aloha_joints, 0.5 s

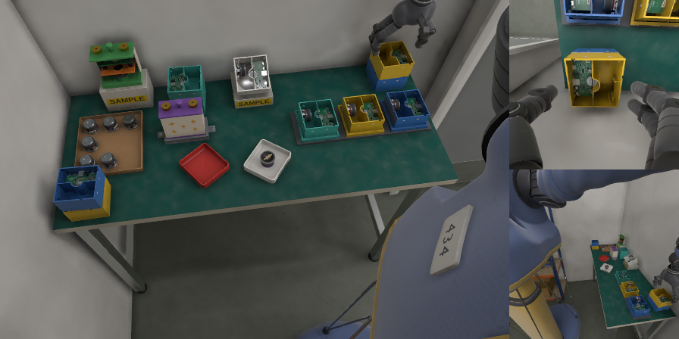R joints 68 122 -110 109 -44 -9 53, 144 -893 147, 6 -15 -99, 93 37 0, 112, tips 0 -68 177, 15 66 178, -15 66 178. Torso joints 892. Base. Camera 286 126 980, 15 -50 -85, -96 -27 -1
[1.184, 2.125, -1.926, 1.904, -0.763, -0.150, 0.922, 0.73, 0.000, -0.068, 0.177, 0.015, 0.066, 0.178, -0.015, 0.066, 0.178, 0.892, 0.000, 0.000, 0.000]

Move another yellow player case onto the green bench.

[1.205, 2.080, -2.019, 1.867, -0.677, -0.164, 0.859, 0.74, 0.000, -0.068, 0.177, 0.015, 0.066, 0.178, -0.015, 0.066, 0.178, 0.892, 0.000, 0.000, 0.000]
